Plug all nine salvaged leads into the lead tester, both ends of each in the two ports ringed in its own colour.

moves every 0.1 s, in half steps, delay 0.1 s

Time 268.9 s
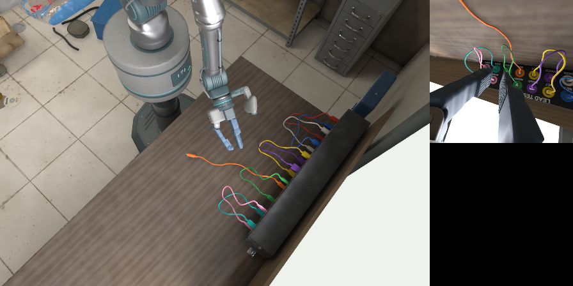C567 R521733342523550417597498526019e491608410

R455458498489582495500
R454458501490584497500
R452460503490586499500
R448464506490590501500
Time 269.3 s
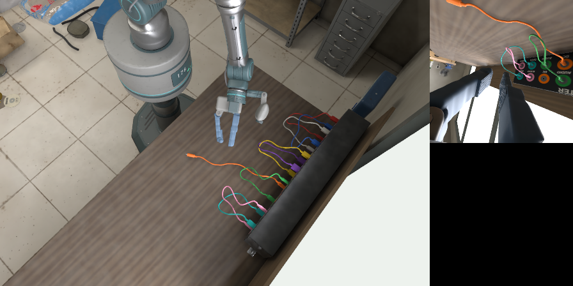C567 R511725341472543414594495467019e498609418

R444470509491594500500
R441480511493596497500
R434494513496596496500
R428516511498592492500
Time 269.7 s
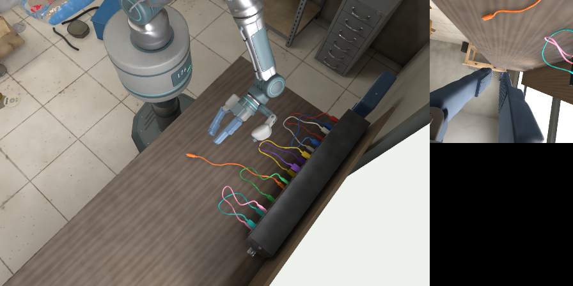C567 R498721343423541451551491414019e503618410

R422544510497586484500
R424562508495574479500
R434564507494558480500
R452552506495542483500
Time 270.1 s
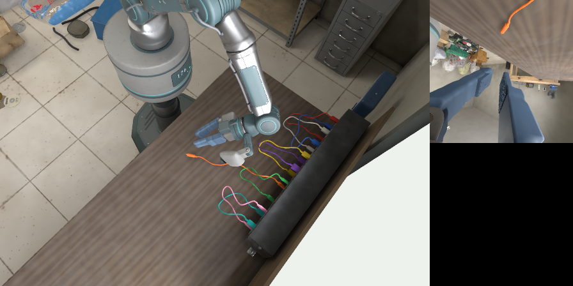C567 R482732344414551496496486401019e497627394

R470538504495526489500
R484524503496514495500
hold
hold
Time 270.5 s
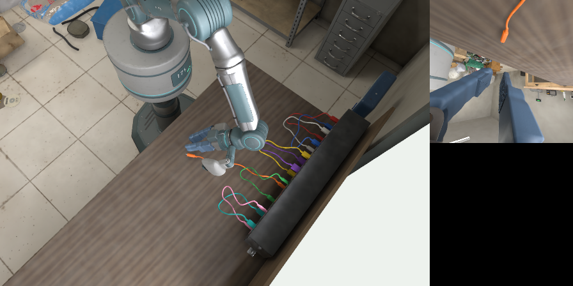C567 R478739345417555507482485403019e494630390

R499496503
hold
hold
R498514501501502502500
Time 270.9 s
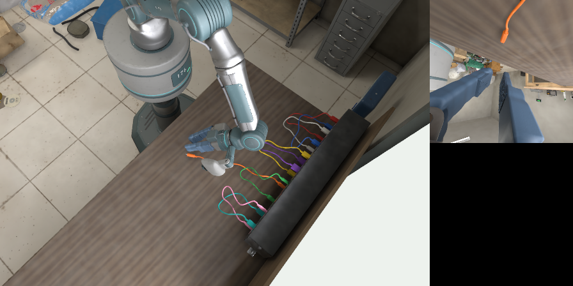C567 R478739345417555506482484403019e494630390

R498534501502504506500
R498556501502508510500
R498566501500508511500
R498564501502506508500
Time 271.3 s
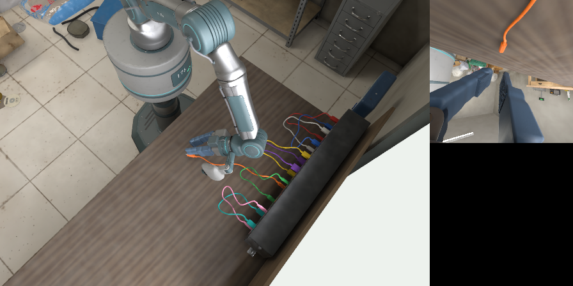C567 R478750344414550511479485404019e497643384

R499552503501504506500
R497540504
R497528504500502500500
R499512503
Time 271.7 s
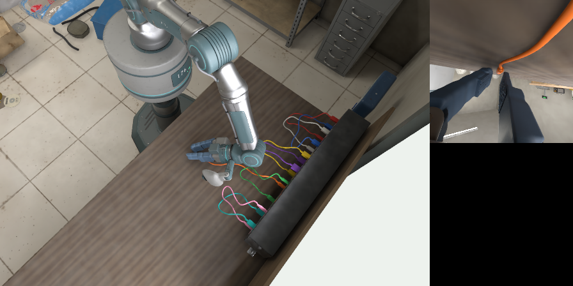C567 R478759344413547514477485404019e499652381

R499504503500500500500
hold
R498500501500500500490
hold
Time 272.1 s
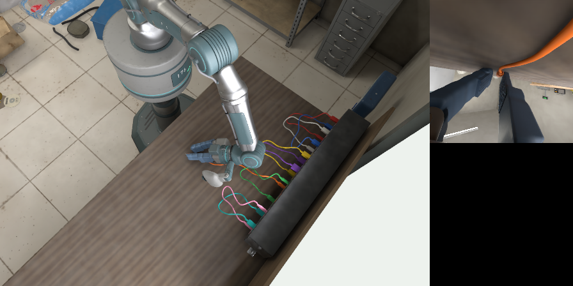C567 R478760344413547514476486404019e499653381

R498500501497500499500
hold
R498500501499498498497
hold
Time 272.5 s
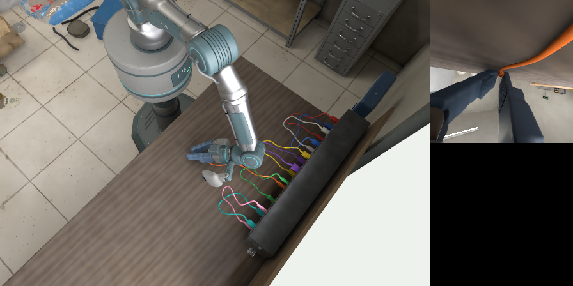C567 R478760344413547514477485404010e499653381

hold
R498500501498500501500
hold
hold
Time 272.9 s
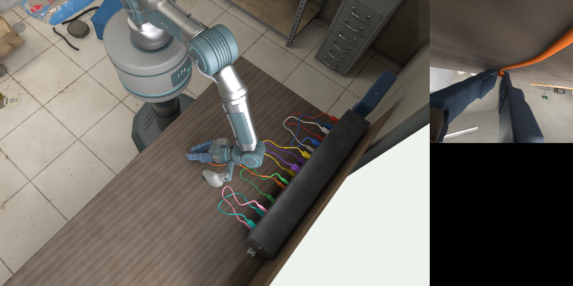C567 R478760344413547514477485404010e500653381

R498478501
R498454501
R500430504499494498500
R502418508500484500500
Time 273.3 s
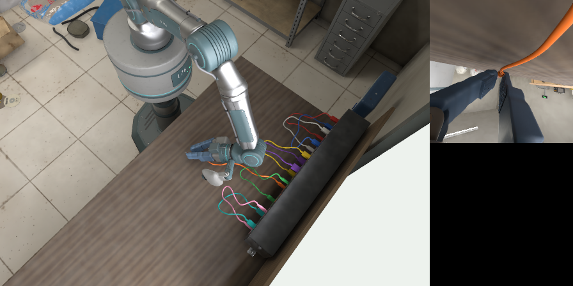C567 R478752344413547512478485404010e498646383

R507412510500460500500
R512414512503438501500
R522426507503428501500
R532442495500424502500
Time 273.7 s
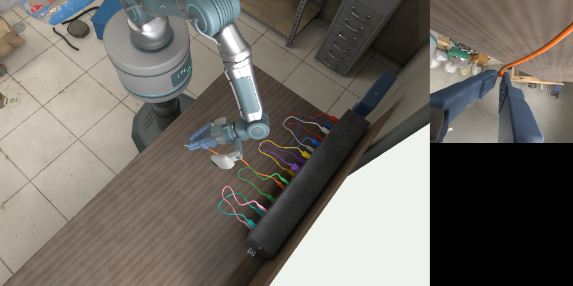C567 R481735346415547477518486403010e499625398

R543458481500424502500
R552470474500426500500
R559480466500426500500
R563484462500422500500
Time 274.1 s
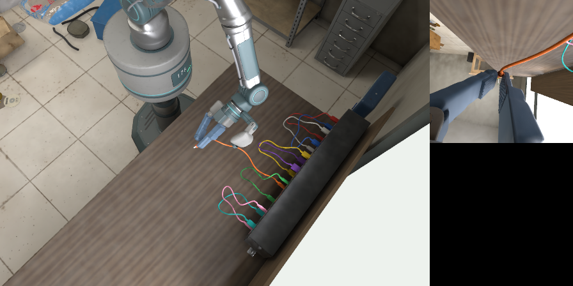C567 R492728340440547435568486428010e497613410

R568490459499420502500
R571494456499422502500
R576498455500422500500
R577500456500420500500
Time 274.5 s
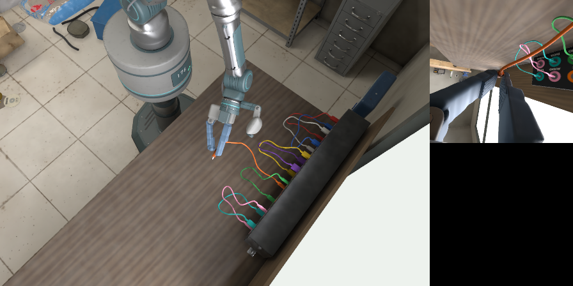C567 R507727331485547413597488477010e492608411

R575500458500422500500
R573500460499424498500
R573500462500424498500
R569502464500426498500
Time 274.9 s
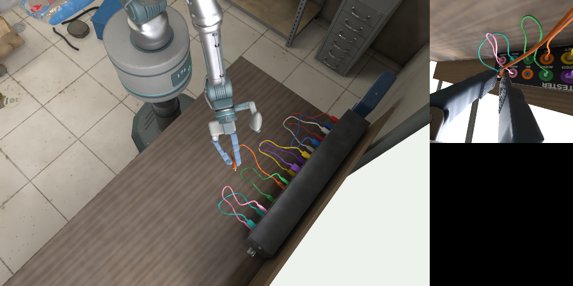C567 R524728323534547419594488533010e482608402

R569502463500428498500
R569504462498430500500
R562508462498442499500
R553514463500462500500
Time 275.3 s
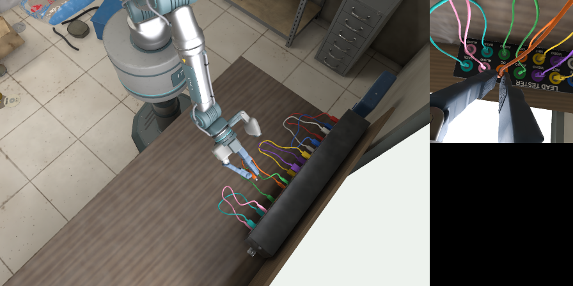C567 R538730315568547444568488573010e475615390

R548518463500480500500
R544520463498492499500
R537516468
R528506474
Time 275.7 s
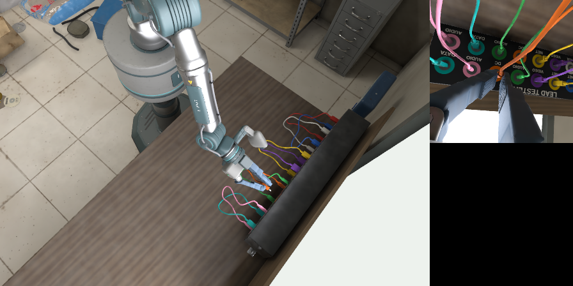C567 R548735307573547451560488579010e478623384

R519498484
R507496495
hold
hold
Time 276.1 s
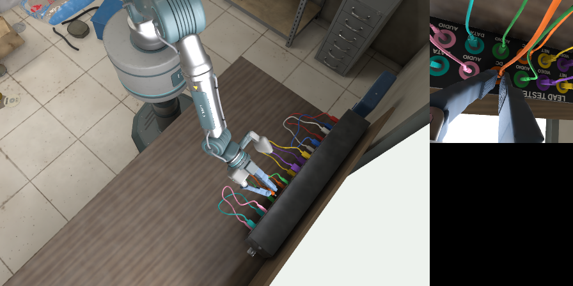C567 R550735305573547451561488579010e479625384

hold
hold
R503498500502498501500
R507498498503498503500
R507498495
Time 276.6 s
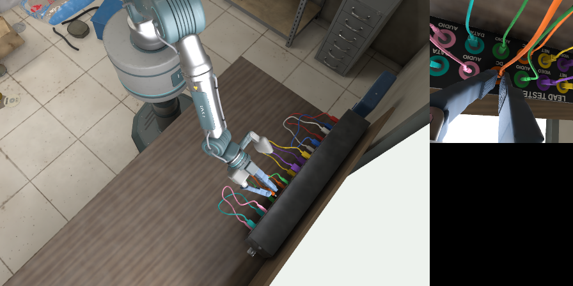C567 R551736304573548452560488579010e479625383

R508496497
R510496495
R511496494
hold
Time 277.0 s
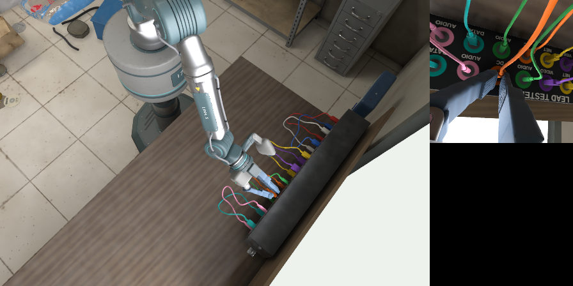C567 R553736303573549452560488579009e480626383

hold
R505496497498500499509
hold
hold
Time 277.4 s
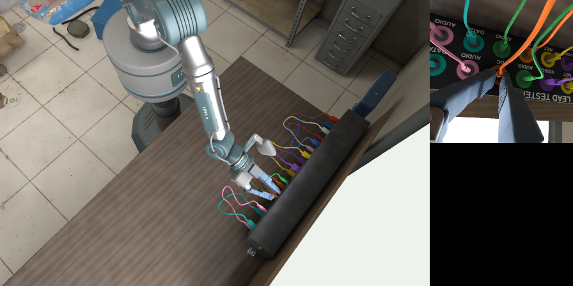C567 R554736302573549452560488579018e480627383

R499496504
R499496504
R495504512491506508500
R490512518483512517500
R491516516486510515500
